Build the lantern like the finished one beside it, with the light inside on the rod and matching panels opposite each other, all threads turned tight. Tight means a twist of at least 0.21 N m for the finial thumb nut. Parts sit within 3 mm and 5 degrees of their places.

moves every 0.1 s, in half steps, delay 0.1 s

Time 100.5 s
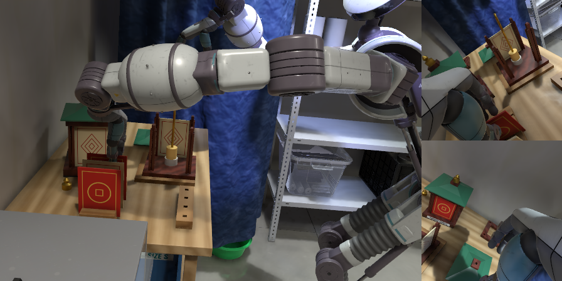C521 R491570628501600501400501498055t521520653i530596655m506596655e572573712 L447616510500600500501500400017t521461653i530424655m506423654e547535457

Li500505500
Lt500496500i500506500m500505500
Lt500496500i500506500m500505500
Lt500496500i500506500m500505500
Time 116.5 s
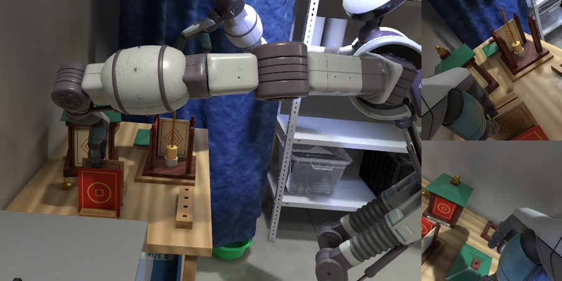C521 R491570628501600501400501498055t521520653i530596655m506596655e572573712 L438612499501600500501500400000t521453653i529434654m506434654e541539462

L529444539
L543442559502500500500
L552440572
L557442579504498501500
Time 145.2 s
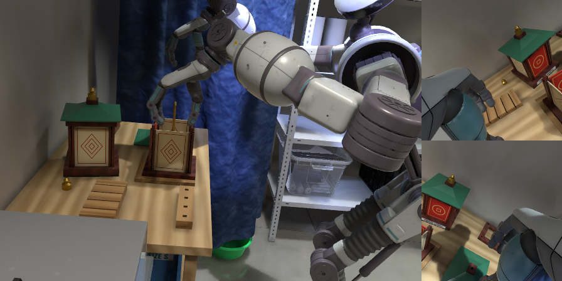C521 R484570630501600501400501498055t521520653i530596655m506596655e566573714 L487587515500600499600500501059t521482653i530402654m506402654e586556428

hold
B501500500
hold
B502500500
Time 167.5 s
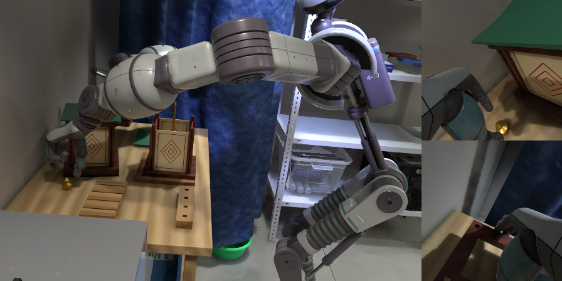C521 R422629642484599501502499600119t522474645i530640648m506640650e516570688 L410637524501600500597499476026t522474653i522410654m508446593e520531460

R584438459499490496500e506396546
R577438454499480496500e506382533
R570440449499470496500e506390521
R563440444499464496500e510422521
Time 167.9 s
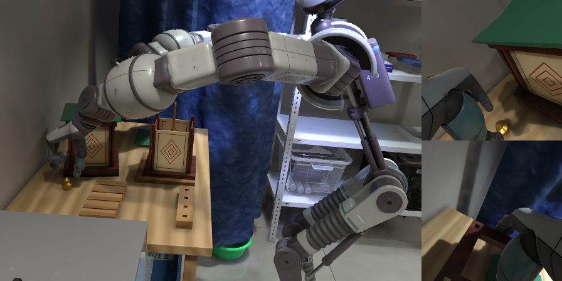C521 R438617633484599500489499599119t521474645i530640648m506640650e517549696 L410637524501600500597499476026t522474653i522410654m508446593e520531460

R556442437499462496500e509450515
R549444432499460496500e505460505
R546442429500460498500e504456499
R546442429500460498500e504458497
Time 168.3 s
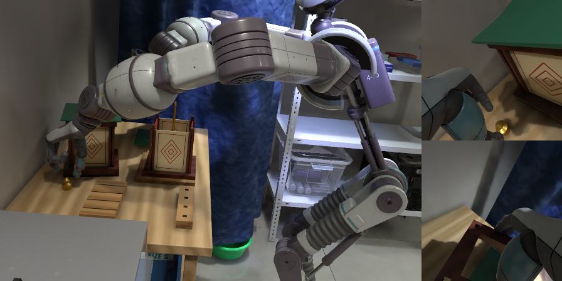C521 R450605618486599495459499591119t521474645i530640648m506640650e519539697 L409637524501600500597499476026t522474653i522410654m508446593e520531460

R546442431500462498500e503460495
R546444431500462498500e503464495
R545442431498460498500e503464493
R545444431500460498500e502466489
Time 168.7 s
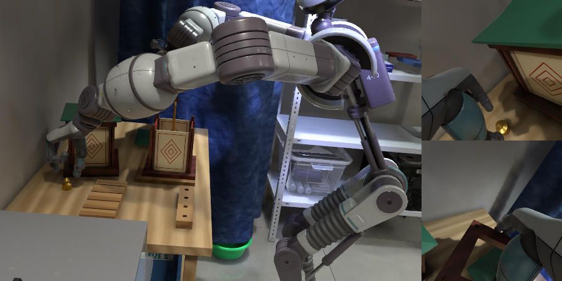C521 R458594605489599493438499579119t521474645i530640648m506640650e519531696 L409636524501600500597499476026t522474653i522409654m508446593e520531460

R545444431500462498500e502466487
R546444431498462500500e502470487
R546444431498462500500t499509503i499491503m500491502e502472489
R547444433498460500500e501472484
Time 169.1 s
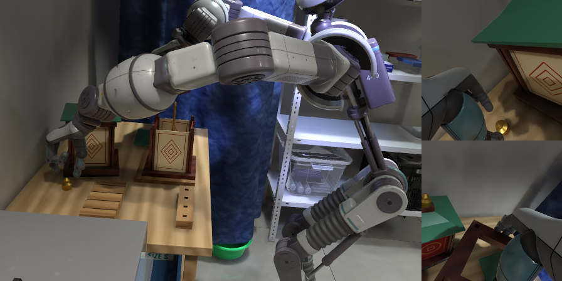C521 R468583591491599490419499559119t521474645i530640648m506640650e519525693 L410637524501600500597499476026t522474653i522409654m508446593e520531460

R545444431500460498500e501470484
R546450429500462498500e498476480
R546478429498462498500e496490478
R543506431498462500500
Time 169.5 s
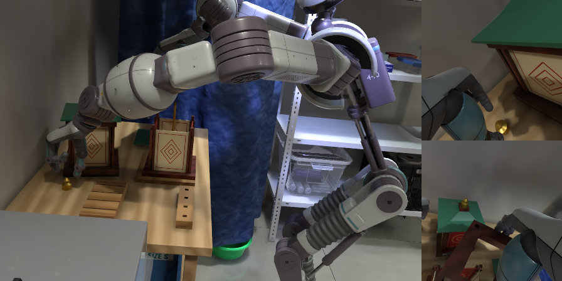C521 R477574576495599488406499534119t521474645i530640648m506640650e519519689 L409637524501600500597499476026t522474653i522409654m508446593e520531460

R530550454500460500500
R514580477500462500500e487578521
R504600497498464498500e492592536 Le500498500
R498598502498466498500e499584541
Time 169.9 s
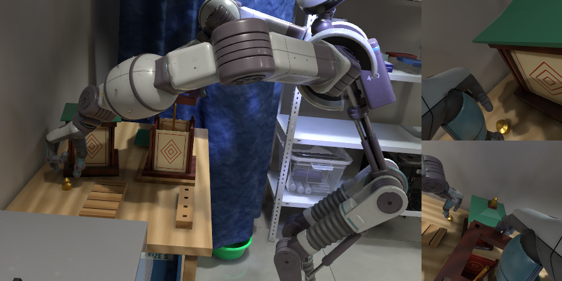C521 R482588569499599488400500508119t521474645i530640648m506640650e517531690 L410637523501600500597499476026t522474653i522409654m508446593e520531460

R498578502498478498500e503552526
R500554502
R500526500
R500514500
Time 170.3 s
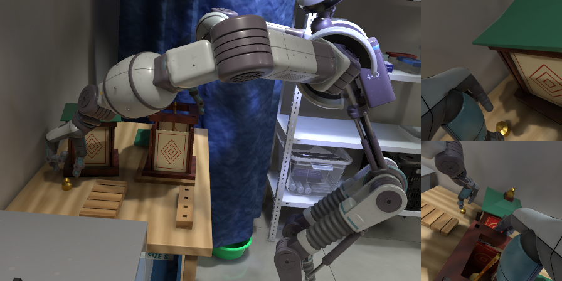C521 R482600570501599487400501498119t521474645i530640648m506640650e517539694 L410637524501600500597499476026t522474653i522409654m508446593e520530460

hold
hold
hold
hold
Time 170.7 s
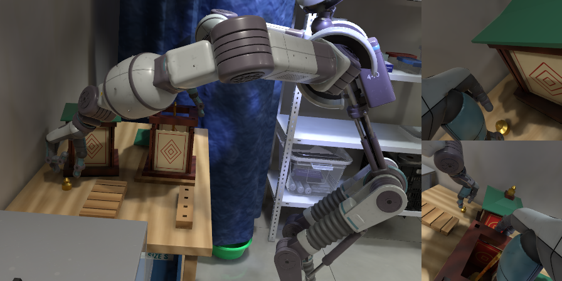C521 R482601570501599487400501498119t521474645i530640648m506640650e517540694 L409637524501600500597499476026t522474653i522409654m508446593e520531460

hold
hold
hold
hold
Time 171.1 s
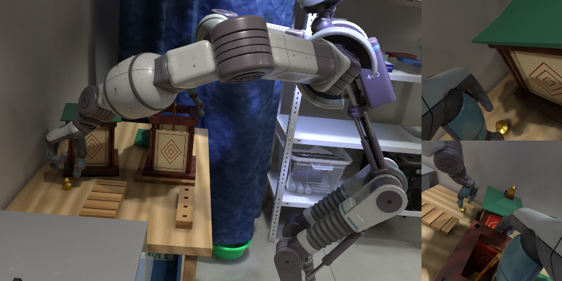C521 R482601570501599487400501498119t521474645i530640648m506640650e517540694 L410637524501600500597499476026t522474653i522409654m508446593e520531460

hold
Rt499508502i500492503m500490502
hold
hold
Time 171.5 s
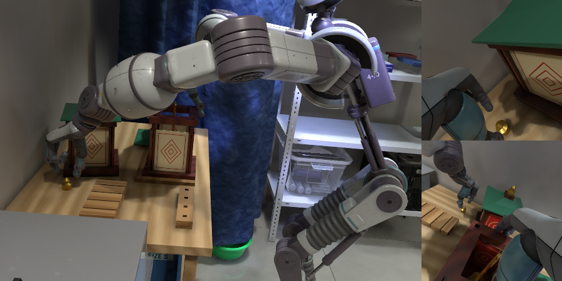C521 R482601570501599487400501498119t522475645i530640648m506640650e517540694 L410637524501600500597499476026t522474653i522409654m508446593e520531460

hold
hold
hold
hold
